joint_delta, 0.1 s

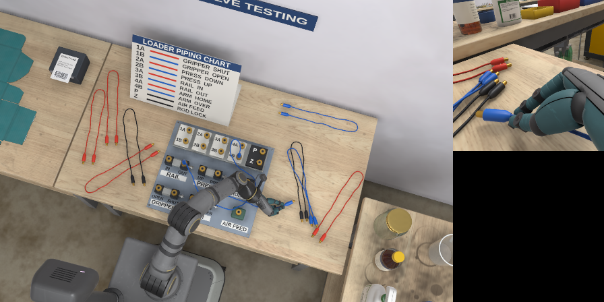R joints 9 43 -16 94 117 -58 12, 452 -344 11, 38 -68 -62, -87 -49 1, 0, tips 17 32 106, 17 44 106, 5 37 54. Torso joints 496. Base. Camera 31 -221 1957, 28 7 -96, 29 -96 2

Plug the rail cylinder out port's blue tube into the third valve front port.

R505417505502516464417500t496510496i498491496m500500499 B500500500
